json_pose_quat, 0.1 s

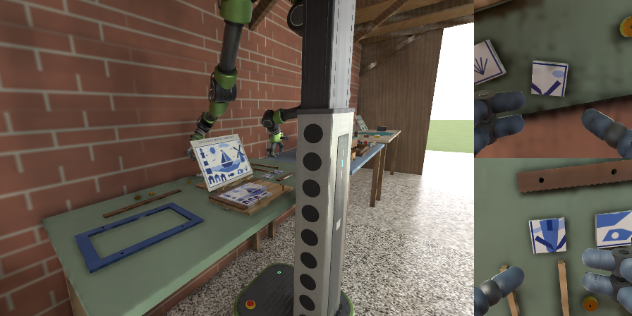R 252 -266 99, -1 -1 -100, 1 100 -1, 49, tips 0 -33 130, 12 33 131, -12 32 131. L 583 40 99, 0 0 -100, 30 95 -1, 47, tips 0 33 129, 12 -32 131, -12 -32 131. Base. Camera -387 799 358, 65 -73 -21, -75 -66 -3
{"right": {"position": [0.252, -0.266, 0.099], "rotation": [0.004, -0.004, -1.000, 0.004], "gripper": 0.049, "thumb": [0.000, -0.033, 0.130], "index": [0.012, 0.033, 0.131], "middle": [-0.012, 0.032, 0.131]}, "left": {"position": [0.583, 0.040, 0.099], "rotation": [0.001, -0.151, -0.989, 0.003], "gripper": 0.047, "thumb": [0.000, 0.033, 0.129], "index": [0.012, -0.032, 0.131], "middle": [-0.012, -0.032, 0.131]}, "base": [0.000, 0.000, 0.000]}

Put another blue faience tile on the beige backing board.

{"right": {"position": [0.252, -0.271, 0.098], "rotation": [0.004, -0.005, -1.000, 0.001], "gripper": 0.048}, "left": {"position": [0.583, 0.034, 0.100], "rotation": [0.001, -0.151, -0.989, -0.001]}, "base": [0.000, -0.001, -0.001]}
